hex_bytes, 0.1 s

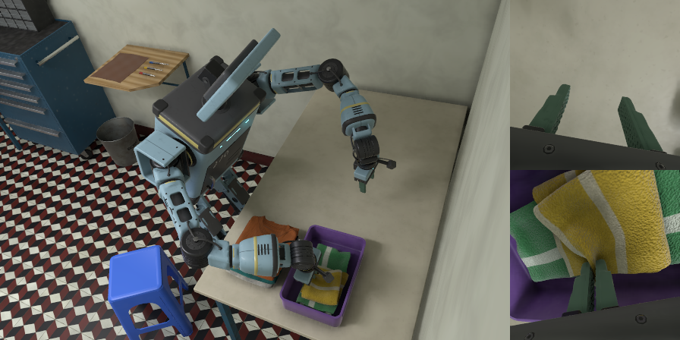R 24 1273 756, 14 96 26, -47 29 -83, 5. L 258 1200 1077, 8 99 13, -56 15 -82, 60. Base. Camera 2118, -10 70 70, 99 13 0

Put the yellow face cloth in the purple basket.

8117ED80C7C9808826FFF800800800800800800756800800800
